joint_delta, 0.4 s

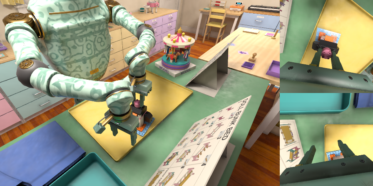R joints 83 19 -79 53 108 -105 -37, 624 -179 115, -1 1 -100, -97 -23 1, 74. L joints 85 -1 -81 60 110 -110 20, 548 -28 144, -1 -1 -100, -97 -26 1, 31. Torso joints 304. Base. Camera 909 -383 598, -55 56 -62, 72 69 -1

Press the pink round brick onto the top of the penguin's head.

R500499500497499501498500 L491502498503490508494469 B500500500
